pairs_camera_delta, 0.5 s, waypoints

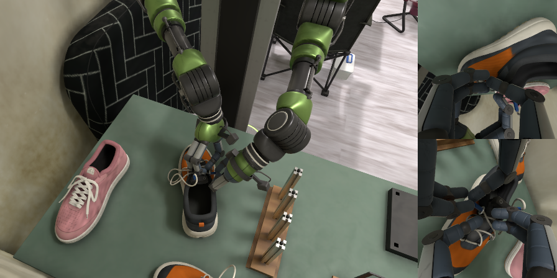R -14 86 761, -17 95 26, -63 10 -77, 13, tips 0 -15 129, 12 15 130, -12 14 131. L 24 95 764, -45 30 84, -58 62 -53, 0, tips 0 7 129, 12 -5 130, -12 -6 130. Base. Camera 790, 4 -56 -83

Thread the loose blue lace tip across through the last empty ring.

R: position x=+0 y=+0 z=+0 rotation rx=+0.1 ry=+0.1 rz=+0.0 grip=+1 thumb thumb_x=+0 thumb_y=+0 thumb_z=+1 index index_x=+0 index_y=-1 index_z=+0 middle middle_x=+0 middle_y=+0 middle_z=+0 | L: position x=+8 y=+1 z=-1 thumb thumb_x=+0 thumb_y=-1 thumb_z=-1 index index_x=+0 index_y=+0 index_z=+0 middle middle_x=+0 middle_y=+2 middle_z=-1 | base forward=+0 left=+0 turn_left=+0.0
